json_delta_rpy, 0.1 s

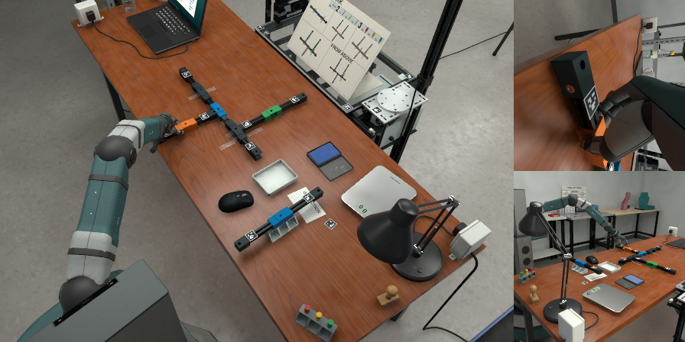R 567 -578 23, -10 -61 -79, 99 -12 -4, 24, tips 16 28 124, 22 67 125, 4 67 125. Base. Camera -496 -13 1277, 45 -41 -79, -67 -74 0

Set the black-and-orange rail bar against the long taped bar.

{"arm": {"position": {"x": -0.8, "y": -5.8, "z": 0.1}, "rotation": {"roll": -0.8, "pitch": 0.3, "yaw": 0.1}, "grip": 0.10}}
